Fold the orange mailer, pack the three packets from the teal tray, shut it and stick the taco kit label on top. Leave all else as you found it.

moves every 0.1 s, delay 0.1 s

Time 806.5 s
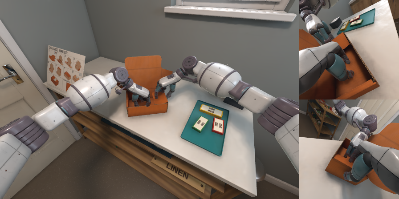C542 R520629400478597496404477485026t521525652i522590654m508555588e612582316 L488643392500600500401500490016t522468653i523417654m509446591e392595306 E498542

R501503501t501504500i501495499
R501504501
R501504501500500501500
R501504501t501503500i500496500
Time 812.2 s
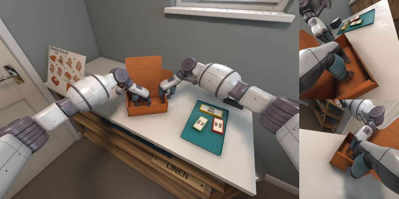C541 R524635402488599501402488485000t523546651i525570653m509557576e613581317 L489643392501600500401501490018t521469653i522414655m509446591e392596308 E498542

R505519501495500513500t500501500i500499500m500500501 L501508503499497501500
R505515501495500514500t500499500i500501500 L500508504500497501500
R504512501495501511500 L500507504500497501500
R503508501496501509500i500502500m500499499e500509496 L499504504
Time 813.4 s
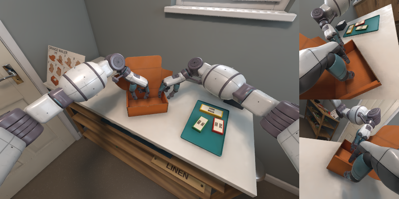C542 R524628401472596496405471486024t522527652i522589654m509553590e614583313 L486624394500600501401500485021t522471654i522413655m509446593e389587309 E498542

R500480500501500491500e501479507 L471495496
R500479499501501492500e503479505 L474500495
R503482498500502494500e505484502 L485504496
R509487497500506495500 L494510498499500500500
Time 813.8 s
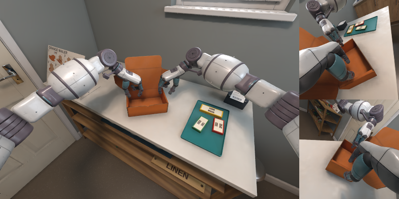C542 R525619401484599498402484486025t521526653i522590655m509554592e616574316 L476621393500600501401500485021t521471654i522412655m509446593e383585305 E498542

R516489496500511496500 L499512500
R522489494500515497500 L500508501
R523491492500517498500 L499504500
R514496495500511500500 L498497500
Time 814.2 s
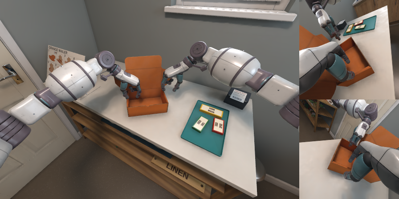C542 R531612399491600500400491501025t521526653i522590655m509554592e624569311 L474623392499600500401499485022t522472654i522412655m509446593e382586304 E498542

L497489499500499499500
R499502501 L492483496500496498500
L486483489501493497500
L479483480502488495500e465498472
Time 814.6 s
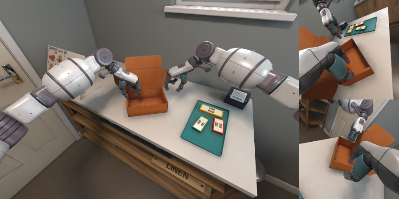C542 R535611398491600501401491511025t521526653i522590655m509554592e629568307 L472618391500600500402500482022t522471654i522412655m509446593e379585303 E498542

L476483476502484493500e460498464
L483489483501489495500
hold
L501504501499500499500
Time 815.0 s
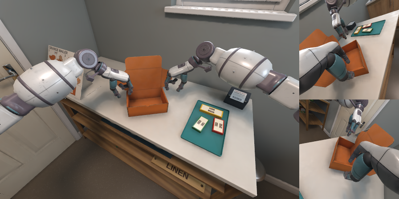C542 R535611398491600501401491511025t521526653i522590655m509554592e629569308 L464611384507600504407508465022t522471654i522412655m509446593e366584292 E498542

hold
L500501501
hold
R499499498 L499499498
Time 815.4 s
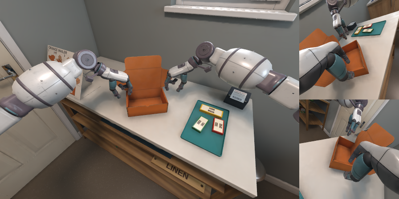C542 R535612398491600501401491511025t521526653i522590655m509554592e629569307 L464612383508600503407509465022t522471654i522412655m509446593e365584290 E498542

R500500498 L499499498
R500500499 L499499498
hold
R500500500
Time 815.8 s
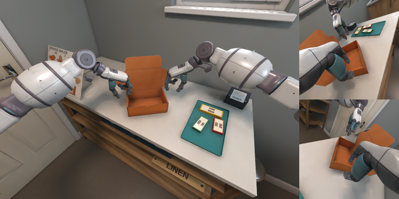C542 R535611397491600501401491511025t521526653i522590655m509554592e629568307 L464611383508600503407509465022t522471654i522412655m509446593e365584290 E498542

L500501500
hold
Rt500499500i500502500m500500501
Rt500491502i501511502m499501512
Rt500479502i502523502m498511535
Rt500467500i502531500m497544556
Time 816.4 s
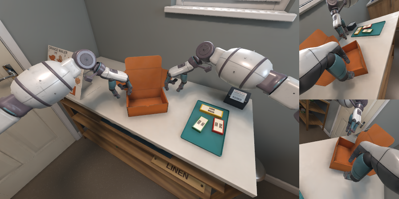C542 R535611397491600501401491511028t521525653i522593655m508554595e629568307 L464611383508600503407509465022t522471654i522412655m509446593e365584290 E498542

Rt501472498i506527497m498570548
Rt500480497i506518497m499564527
Rt500490497m500537505
Rm500514499
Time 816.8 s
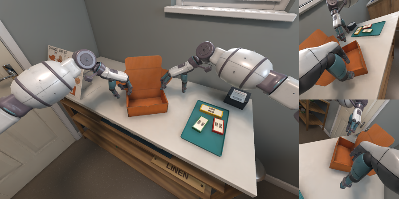C542 R535611397491600501401491511109t522491653i528627654m505616655e629568307 L464611383508600503407509465022t522471654i522412655m509446593e365584290 E498542

hold
Rt500499500 Li500499500
Rm500501500 Lt500506501i500492501m500499505
Lt499519502i501483502m499495526
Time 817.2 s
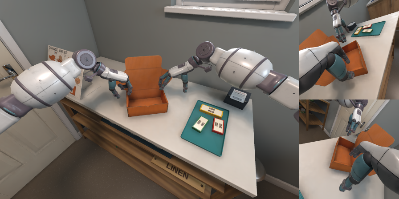C542 R535611397491600501401491511119t521486651i530628654m505630654e629568307 L464611383508600503407509465022t522471654i522412655m509446593e365584290 E498542

Lt500531501i502468500m497467552
Lt501532498i507468498m497438555
Lt501525497i507479498m498430535
Lt500515497i505488498
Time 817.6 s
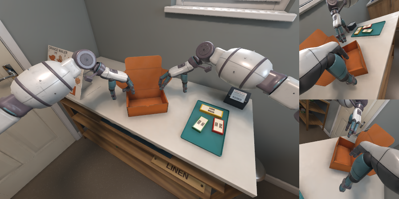C542 R535611397491600501401491511119t521486652i530628654m505630654e629568307 L464611383508600503407509465078t521499655i525382656m505419644e365584290 E498542

Lm501478500
hold
R500500500500501499500t500505501i500499500m500498500 Lt500495501i500501500m500499499
R507501500499509499500t500509501i500496500m500495500 L486498495502494496500t500491502i500504501m500504500
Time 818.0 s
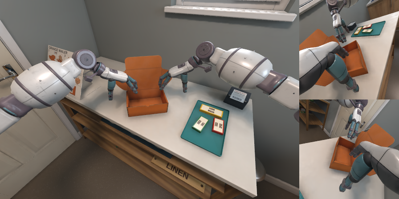C542 R535611397491600501401491511119t521486652i530628654m505630654e629568307 L464611383508600503407509465119t521514652i529372654m506371655e365584290 E498542

R518501501499521499500t500511501i500494500m500491500e522492483 L467494487506485490500t500488501i500507500m500508499
R523501500499528498500t500511500i500494499m500489500e527489478 L460492486506479486500t500488500i501507499m500510500
R523499500499529498500t500511500i501495498m500489500e525488478 L466492489503478485500t500489500i501506499m500511500
R524501502499529498500t500511500i500494499m500489500 L475494498499478485500t500489500i500506499m500511500
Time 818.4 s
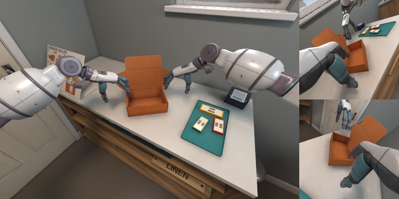C542 R541611398494600501407494537102t522498653i529619656m505622654e637565301 L454609379519598511417522449101t522501653i529381655m506378654e353585275 E498542

R526504504499529498500i500492500m500489501 L482498505496477486500t500489500i500508500m500511500
R525505504499529498500t500507500i500490500m500489500 L486498509494477487500t500488500i500510500m500511500
R524503503499529498500t500505500i500495500m500495500 L488497509493478487500t500488500i500511500m500511500
R525503500499529498500i500495500m500495500 L489496509493478487500t500490500i500511500m500511500e495499490
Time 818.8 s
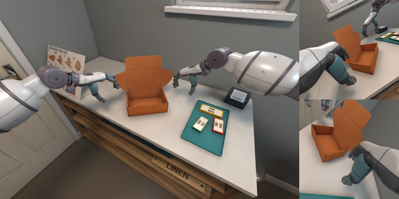C542 R552612399497600501432497573079t522509653i530610655m506608655e644561293 L445607380534593515445533423077t522488653i530391655m506391654e346585262 E498542

R526504498499529498500t499500500i500499500m500499500 L491497509492478487500t500491500i500511500m500511500
R529507494499529498500t500504500i500495500m500498500 L492498510492478487500t500492500i500511500m500512500
R533511490500529498500t500501500i500498500e512498484 L492499511492478487500t500492500i500511500m500512500
R536514485500529499500t500502500 L492498511492478487500t500497500i500507500m500506500
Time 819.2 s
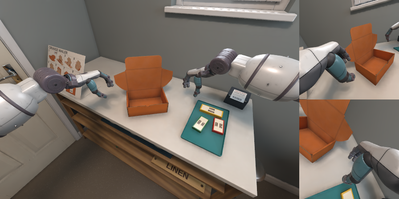C542 R564614398499600500470500595072t521512653i530606655m506604654e649560288 L442605385547587518481530407052t522477653i530404655m506405654e345586259 E498542

R538515481500529499500t500499500i500499500 L492497510491477488500t500495499i500505499
R539517479500529499500 L492497509491477488500t500502500i500502500m500501500
R539517480499530499500 L493497510492478488500t500498500i500504500m500503500
R539518480499530499500e508501486 L493499510492478487500t500498500i500502500m500501500
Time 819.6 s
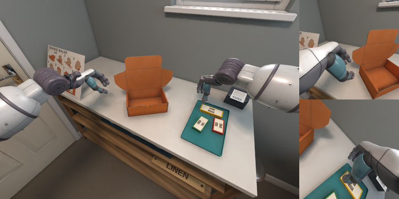C542 R580621391500600500514500599070t521513653i530603655m506604654e655561279 L438603390556579524518517403039t522471653i530412654m506411654e347591258 E498542

R538518480499529499500e507500487 L493498510492478487500t501487498i500508499m500504499
R528512485499520499500 L494499507494484492500t500499500i500501500m500501500
R512505494499508499500 L498499503497493497500t499500500i500501500
R501502499499502499500 Lt499505501i500497500
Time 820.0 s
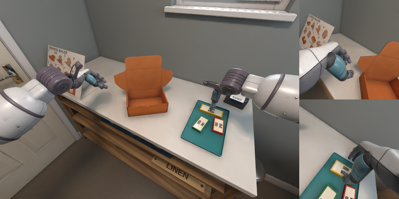C542 R595627383499600500551500586070t521513653i530603655m506604654e658561273 L435602394561572533547501412028t522465652i530418654m506415654e351597260 E498542

R499500500 Li500498500
hold
hold
L501500500
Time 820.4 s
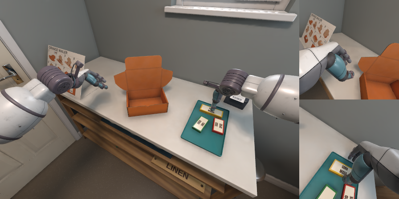C542 R596628382500600500553500585070t521513653i530603655m506604654e658562273 L435602394561572533548500412034t521469653i530415654m506414654e352598261 E498542

R501501500 L502501500
L502501501
R500501501
hold
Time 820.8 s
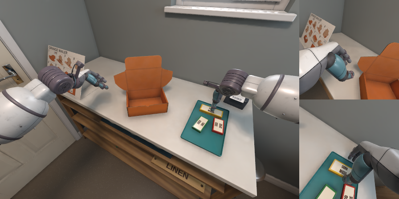C542 R596628383500600500553500585070t521513653i530603655m506604654e658562273 L436603394561572533548500412034t521469653i530415654m506414654e352598261 E498542

R500500500
R500501500
R501511500
R501522500
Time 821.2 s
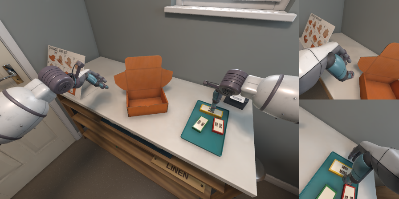C542 R596628383500600500553500585070t521513653i530603655m506604654e658562274 L436602394561572533548500412034t521469653i530415654m506414654e352598262 E498542

R501525500
R500522500
R500517500
R499514499
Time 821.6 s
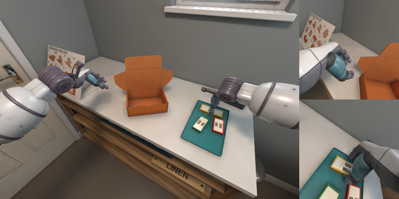C542 R596638383500600499553500585070t521513653i530603655m506604654e657565273 L436602394561572533548500412034t521469653i530415654m506414654e352598261 E498542

R500508499
R500503500
hold
hold
Rt500501500i500499500m500499500
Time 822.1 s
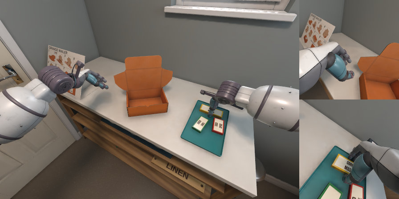C542 R596641383500600500553500585070t521513653i530603655m506604654e657567274 L436602394561572533548500412034t521469653i530415654m506414654e352598261 E498542

Rt500505500i500495500m500495500
hold
Rt500505500i500495500m500495500
Rt500504500i500495500m500495500
Rt500504500i500495500m500495500
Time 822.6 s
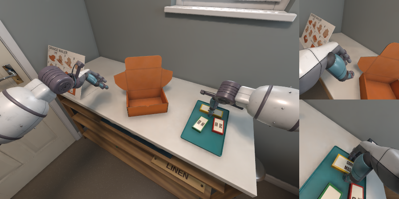C542 R596641383500600500553500585060t522518653i530598655m506599654e657567274 L436602394561572533548500412034t521469653i530415654m506414654e352598262 E498542

Ri500495500m500495500
Rt500499500i500499500m500499500
Rt500503500i500498500
Rt500508499i500496499m500499499
Rt500512499i500494499m500498499
Rt500510499m500497499
Rt501510499i500493500m500496500
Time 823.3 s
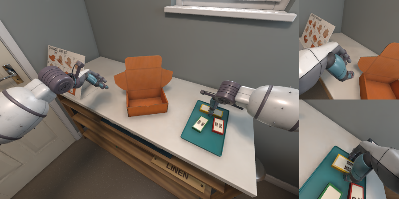C542 R596641383500600500553500585053t521521653i529594654m506595654e657567274 L436602394561572533548500412034t521469653i530415654m506414654e352598261 E498542

Rt501510499m500495500
Ri500493499
Ri500493499
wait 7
R500498500
R500486500e502492500
R500471501e503487500
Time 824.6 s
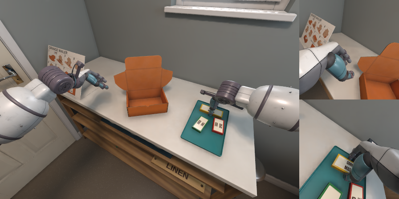C542 R596641382500600499553500585053t522520653i530594655m506594655e657567274 L436602394561572533548500412034t521469653i530415654m506414654e352598261 E498542

R495459502500499500500e502487501
R487456504500497500500e499489506
R467467510500492500500e490495519
R448481517500488500500e481502531 L500501500
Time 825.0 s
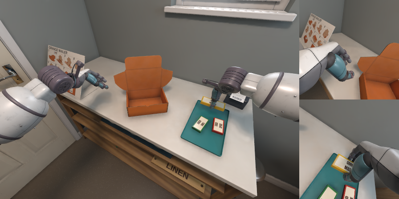C542 R592623384500600500550500587053t522520653i530594655m506594655e657561275 L436602394561572533548500412034t521469653i530415654m506414654e352598262 E498542

R438488521500486500500e475505538
R436492520500485500500e471507539
R436492519500485500500e470505538
R436491518500485501500e468503537
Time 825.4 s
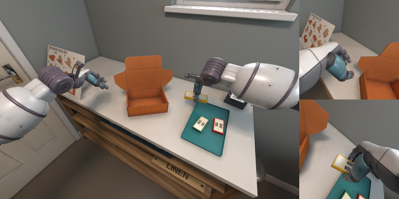C542 R566619392501600500530500596053t522520653i530594655m506594655e648563289 L436602394561572533548500412034t521469653i530415654m506414654e352598261 E498542

R435493514500486501500e467504535
R434494510501487500500e466504532
R434497504501488500500e465504530
R434498498500488501500e465504528
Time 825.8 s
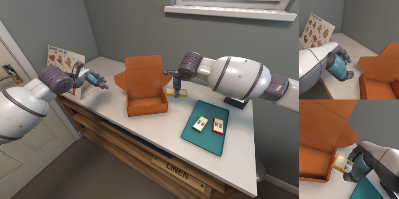C542 R537616398501600500509500600053t522520653i530594655m506594655e632565305 L436602394561572533548500412034t521469653i530415654m506414654e352598261 E498542

R434499495500489501500e464505526
R434499495501490501500e461504525
R438506496500490500500e461506523
R446516496500491500500e465511518
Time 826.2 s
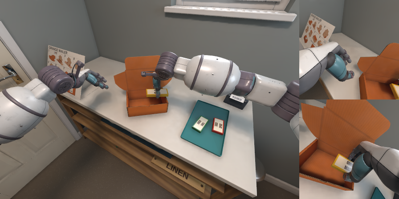C542 R508616396500600500493500600053t522520653i530594655m506594655e616566318 L436602394561572533548500412034t521469653i530415654m506414654e352598262 E498542

R464529499500494501500e476516509
R483539501501497501500e488519501
R497545501e495522496
R501543500e498522495
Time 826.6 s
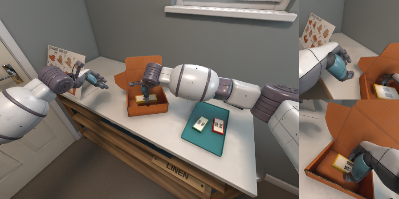C542 R494630396501600500485501599053t522520653i530594655m506594655e604572323 L436602394561572533548500412034t521469653i530415654m506414654e353598261 E498542

R502531501e499515496
R501519500
R500507500
hold
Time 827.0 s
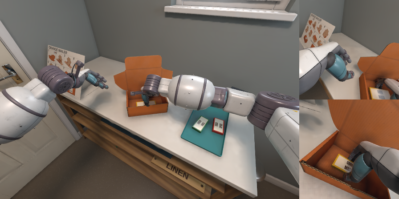C542 R495641396500600500485500599053t522520653i530594655m506594655e603579321 L436602394561572533548500412034t521469653i530415654m506414654e352598261 E498542

R501501500
hold
Rt500508499i500495499m500497499
Rt500503500i500498500m500499500
R500500500t500499500i500501500m500501500
R500499500
R500497500t500499500i500501500m500501500
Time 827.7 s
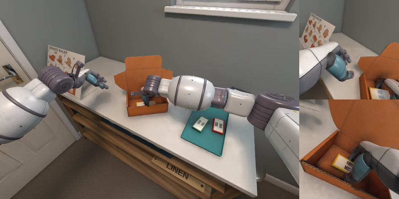C542 R494641396500600500485500599054t522520653i530594655m505595655e603579321 L436602394561572533548500412034t521469653i530415654m506414654e352598261 E498542

R501488500t500499500i500501500m500501500
R501475500t500497500i500503500m500503500
R502457499t500494500i500507500m500507500e504478504
R506446498499499500500t500495500i500506500m500506500e509471504
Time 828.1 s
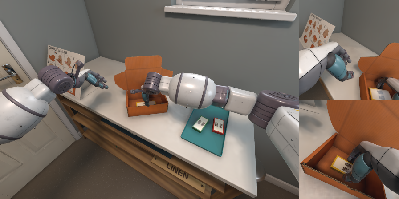C542 R495636396500600500485500599058t522518653i530596655m505596655e604577321 L436602394561572533548500412034t521469653i530415654m506414654e352598261 E498542

R525451500499496500500t500498500e524473494
R545468501499493500500e540481482
R560484504500491500500e549487473
R566497504500490500500e550492468
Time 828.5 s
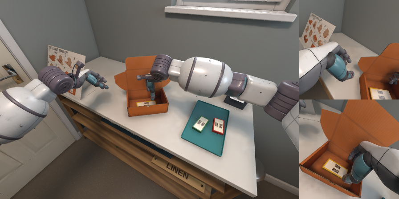C542 R505617396500600500480500598068t522514653i530602655m505602655e615567319 L436602394561572533548500412034t521469653i530415654m506414654e353598261 E498542

R567501504499490500500e547493465
R565500502499490500500e544493463
R562505491500488500500e543494459
R558510479500487501500e543495455
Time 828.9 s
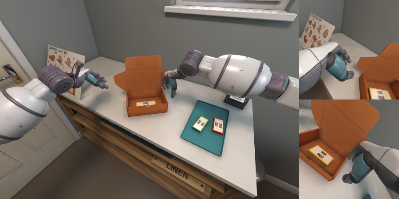C542 R533615397501600500465500594067t522514653i530602655m505602655e635563304 L436602394561572533548500412034t521469653i530415654m506414654e352598261 E498542

R550510465500486501500e541494452
R542514453499485500500e538493450
R537515447499485500500
R535515447499485500500
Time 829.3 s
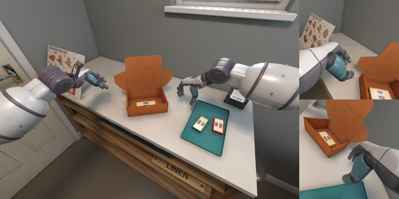C542 R555620383500600501445500584067t522514653i530602655m505602655e653560283 L436602394561572533548500412034t521469653i530415654m506414654e352598261 E498542

R535516447499485500500
R533514451499486500500
R521509469498491501500
hold
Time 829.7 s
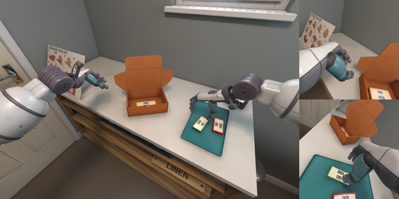C542 R571627361501600501428499570067t522514653i530602655m505602655e665557260 L436602394561572533548500412034t521469653i530415654m506414654e352598261 E498542

hold
R498501502499500499500
hold
hold
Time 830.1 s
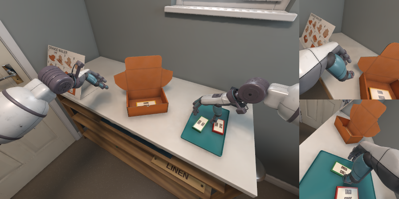C542 R572628358500600500426500567067t522514653i530602655m505602655e666556257 L436602394561572533548500412034t521469653i530415654m506414654e352598261 E498542

hold
hold
R500513500
R501525499
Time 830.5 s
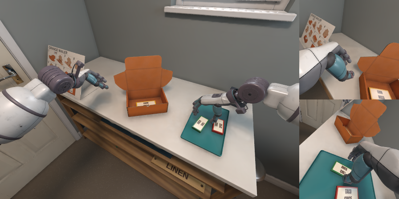C542 R572627358500600500426500567067t522514653i530602655m505602655e666556258 L436602394561572533548500412034t521469653i530415654m506414654e352598262 E498542

R501526499
R501520500
R500517500
R500514499e499501502
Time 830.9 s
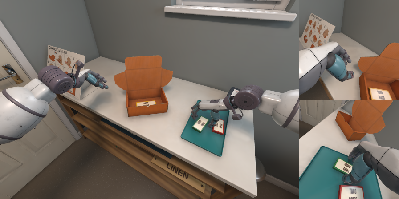C542 R573637358500600500426500567067t522514653i530602655m505602655e665559258 L436602394561572533548500412034t521469653i530415654m506414654e352598261 E498542

R500508499
R500502500
hold
hold
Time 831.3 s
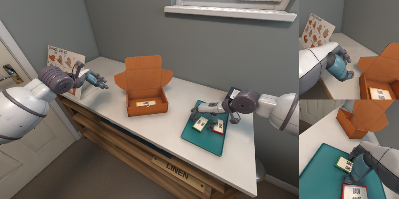C542 R573641357500600500426500567067t522514653i530602655m505602655e665559259 L436602394561572533548500412034t521469653i530415654m506414654e352598261 E498542

Rt500503500i500498500m500498500
Rt500506500i500495500m500495500
hold
Rt500505500i500495500m500495500
Rt500504500i500495500m500494500
Ri500495500
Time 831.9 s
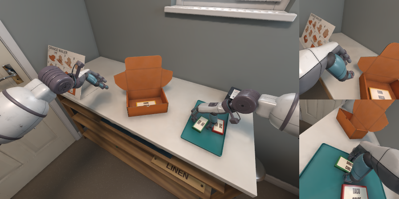C542 R573641357500600500426500567057t522519653i530597655m505597655e665559259 L436602394561572533548500412034t521469653i530415654m506414654e352598261 E498542

Rt500503500i500495500m500494500
Rt500504500i500494500m500494500
Rt500499500i500494500m500494500
Rt500503499i500498499m500499499
